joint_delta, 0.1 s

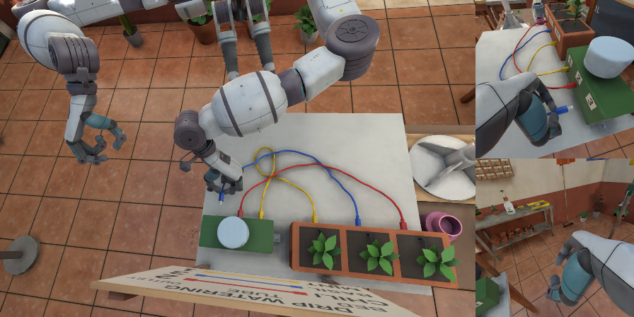R joints 154 87 -100 126 -117 80 -68, 682 -459 243, 47 33 -82, 49 -87 -7, 13, tips 24 35 133, 26 82 135, 9 54 93. L joints 130 3 -97 85 -113 97 -8, 798 -205 50, 37 -36 -86, -21 -93 30, 0, tips 24 -42 133, 28 -67 136, 9 -56 79. Torso joints 279. Base. Camera 986 -83 792, -36 -7 -93, 17 98 -14

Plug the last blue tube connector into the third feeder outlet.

R500501500500500499500501t500500500i500500500m500500500 L492487498465498494501500t501490495i502510495m500500500 B500500500
